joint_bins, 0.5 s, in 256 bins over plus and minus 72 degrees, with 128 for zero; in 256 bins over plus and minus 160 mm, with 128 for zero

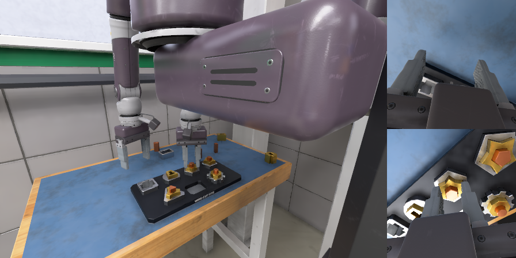R joints -41 35 71 63 -1 11 72, 305 21 850, 0 0 -100, -50 -87 0, 30. L joints -2 33 71 60 0 17 22, 404 176 868, 0 0 -100, 34 -94 0, 74. Torso joints 855. Base. Camera -139 320 1134, 78 -55 -29, -57 -82 -1

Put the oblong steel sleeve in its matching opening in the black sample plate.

143 119 129 136 129 129 115 162 116 136 119 120 128 137 128 201 128 128 128 128
